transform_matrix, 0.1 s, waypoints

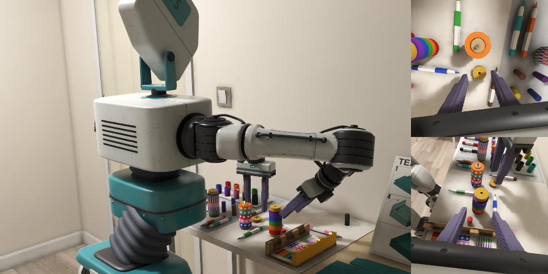R 415 -183 100, 0 71 -71, 100 0 0, 58. L 463 4 54, 0 1 -100, -26 96 1, 51. Base. Camera -676 -1018 618, 65 73 -20, 74 -67 -4
right matrix: 0.002 1.000 0.003 0.415 0.707 -0.003 0.707 -0.183 0.707 0.001 -0.707 0.100; gripper: 0.058
left matrix: -0.965 -0.263 0.000 0.463 -0.263 0.965 0.005 0.004 -0.001 0.005 -1.000 0.054; gripper: 0.051
base: 0.000 0.000 0.000

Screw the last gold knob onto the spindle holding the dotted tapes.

right matrix: -0.001 1.000 -0.002 0.414 0.715 0.002 0.699 -0.183 0.699 -0.001 -0.715 0.100
left matrix: -0.965 -0.261 0.001 0.463 -0.261 0.965 0.004 0.004 -0.002 0.004 -1.000 0.044
